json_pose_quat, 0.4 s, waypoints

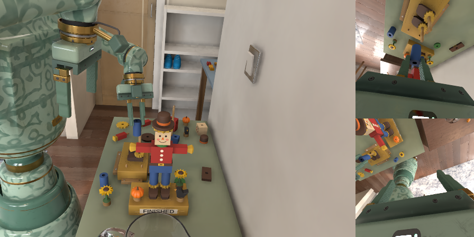R 361 -243 394, -9 0 -100, 0 -100 0, 110. L 417 14 204, 20 -42 -89, 91 42 1, 24. Base. Camera 604 -717 635, -7 88 -48, 99 12 8
{"right": {"position": [0.361, -0.243, 0.394], "rotation": [0.001, -0.999, -0.001, 0.044], "gripper": 0.110}, "left": {"position": [0.417, 0.014, 0.204], "rotation": [0.203, 0.526, 0.816, -0.127], "gripper": 0.024}, "base": [0.000, 0.000, 0.000]}

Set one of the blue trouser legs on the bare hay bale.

{"left": {"position": [0.421, 0.031, 0.197], "gripper": 0.020}}
